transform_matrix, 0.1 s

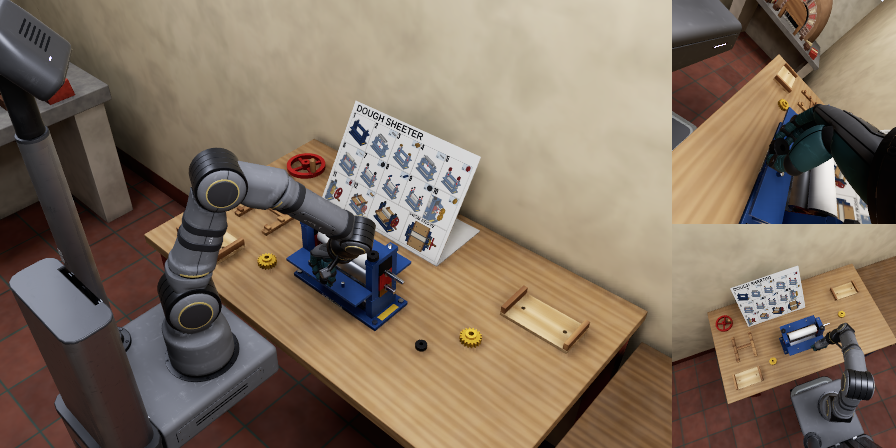R 363 -49 962, 1 0 -100, 14 99 0, 21, tips 13 22 104, 18 55 105, 3 55 105. Base. Camera -374 -855 2015, 54 56 -64, 70 -71 -3
matrix: -0.990 0.141 0.005 0.363 0.141 0.990 -0.005 -0.049 -0.006 -0.004 -1.000 0.962; gripper: 0.021; thumb: 0.013 0.022 0.104; index: 0.018 0.055 0.105; middle: 0.003 0.055 0.105
base: 0.000 0.000 0.000

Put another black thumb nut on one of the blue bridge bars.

matrix: -0.981 -0.195 0.002 0.393 -0.195 0.981 0.001 0.010 -0.002 0.000 -1.000 1.002; gripper: 0.006; thumb: 0.014 0.034 0.101; index: 0.017 0.047 0.102; middle: 0.003 0.052 0.104
